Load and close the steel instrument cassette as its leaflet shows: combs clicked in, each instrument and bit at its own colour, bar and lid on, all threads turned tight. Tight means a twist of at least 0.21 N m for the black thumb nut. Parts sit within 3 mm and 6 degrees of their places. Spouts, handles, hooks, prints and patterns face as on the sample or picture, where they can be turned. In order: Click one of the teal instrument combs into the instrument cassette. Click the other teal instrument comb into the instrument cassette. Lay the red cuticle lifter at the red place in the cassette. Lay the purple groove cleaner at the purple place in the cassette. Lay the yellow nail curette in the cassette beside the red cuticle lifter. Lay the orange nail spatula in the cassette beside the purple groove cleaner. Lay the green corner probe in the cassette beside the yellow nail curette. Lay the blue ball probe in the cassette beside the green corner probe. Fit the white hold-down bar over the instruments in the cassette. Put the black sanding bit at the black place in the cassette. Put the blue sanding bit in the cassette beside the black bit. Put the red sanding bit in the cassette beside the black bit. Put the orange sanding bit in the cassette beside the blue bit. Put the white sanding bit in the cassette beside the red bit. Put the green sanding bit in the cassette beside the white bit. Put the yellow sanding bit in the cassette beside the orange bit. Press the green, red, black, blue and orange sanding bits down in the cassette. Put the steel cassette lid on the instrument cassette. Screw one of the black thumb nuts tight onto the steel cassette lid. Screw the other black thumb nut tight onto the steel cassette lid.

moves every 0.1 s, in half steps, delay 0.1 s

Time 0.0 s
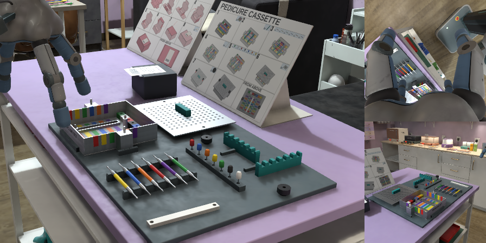C523 R446571430500600500432500573161t500407658i593500658m500593658r407500658e375517424

hold
B502500495
B506500483
B512500467
R501500498 B518499452
B522499440
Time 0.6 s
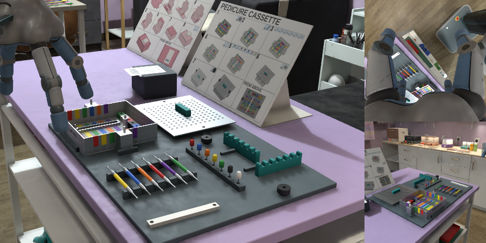C523 R448571423500600500439500579161t500407658i593500658m500593658r407500658e377517424

B524499434
B525498433
R500500500 B524498434
B522499442
B518499453
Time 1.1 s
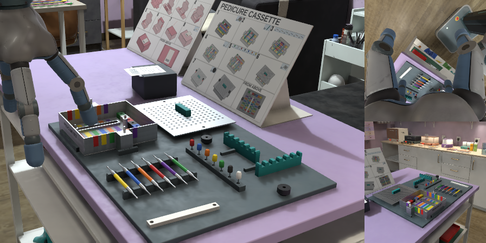C523 R450571401500600500460500592161t500407658i593500658m500593658r407500658e382517420

B514499465
B508500480
R499500502 B505500498
B514500513
B529500526
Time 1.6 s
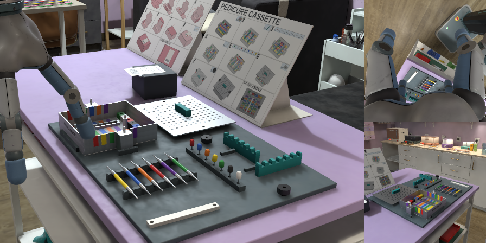C523 R452571397500600500466500594161t500407658i593500658m500593658r407500658e385517420

R510502506 B543501538
B550502545
B552502545
B547502539
B537501531
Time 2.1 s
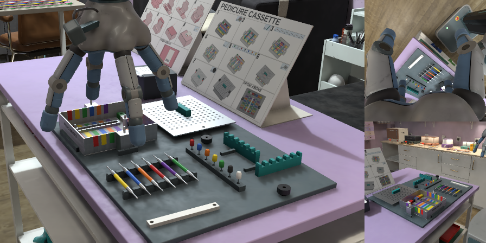C523 R487571428500600500450500587161t500407658i593500658m500593658r407500658e414517437

B522501518
R496498495
hold
hold
hold
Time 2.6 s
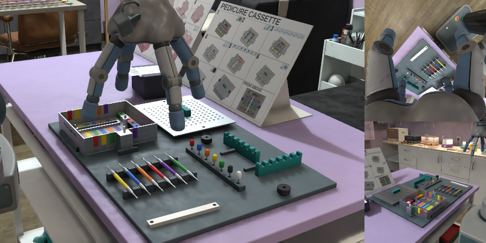C523 R490571432500600500449500586161t500407658i593500658m500593658r407500658e420517441

hold
R498500499
hold
hold
R508504507500502500500t500503500i497500500m500497500r503500500
R516508516500506500500t500512500i488500500m500488500r512500500
